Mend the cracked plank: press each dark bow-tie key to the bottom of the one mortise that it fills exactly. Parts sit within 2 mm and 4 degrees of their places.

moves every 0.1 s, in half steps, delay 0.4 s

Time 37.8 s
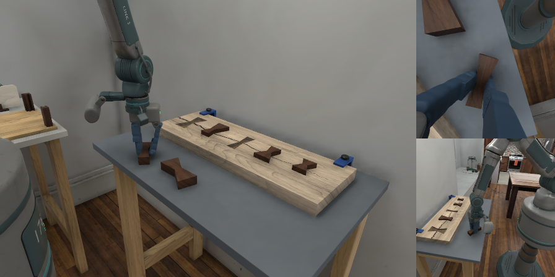C525 R453601437500600500400500493019e436449402

R556442508502522500500
R583444514500532500500
R604452516500538500500
R612462518500540500500
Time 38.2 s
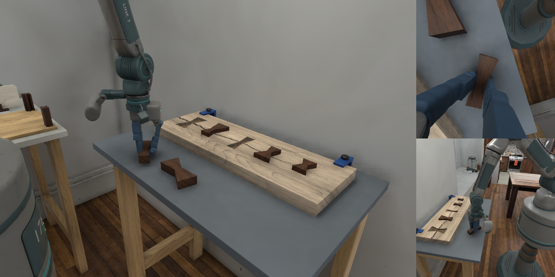C525 R455596438500600500400500496019e436447399

R616470518500540500500
R617476519500540498500
R617482519501540498500
R616488517501538497500
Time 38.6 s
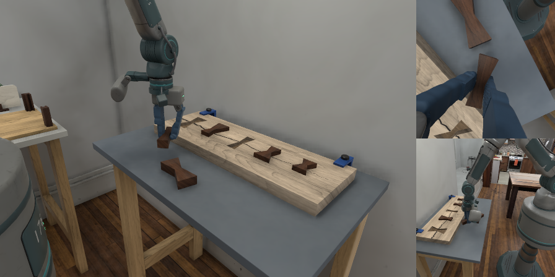C525 R475587441499600500402499522019e444446394

R617492518501538497500
R616496519501536497500
R608504518502534499500
R594512514502528499500
